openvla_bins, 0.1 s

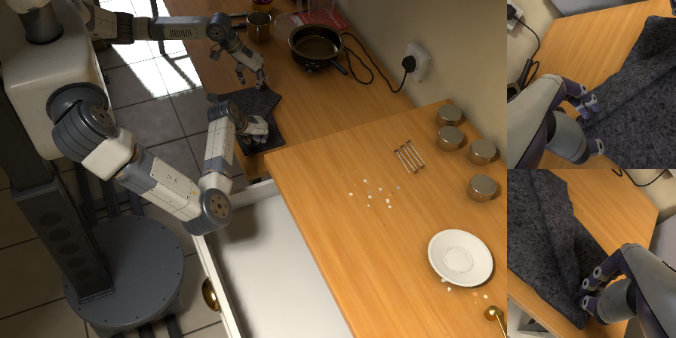R -2 -87 1605, 0 60 80, 84 -43 33, 0, tips 15 35 124, 23 46 124, 6 46 124, -10 43 56, -22 42 51. L -10 -287 1706, 0 60 80, -96 -22 17, 32, tips 13 -23 124, 25 -70 126, 5 -70 126, -10 -40 66, -21 -39 59. Camera 2004, 0 -60 -80

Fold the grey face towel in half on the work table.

128 128 128 128 128 128 0 128 128 128 128 128 128 128 128 128 128 128 128 128 128 128 136 129 129 128 138 138 85 128 128 128 128 128 128 128 128 128 128 128 128 128 128 128
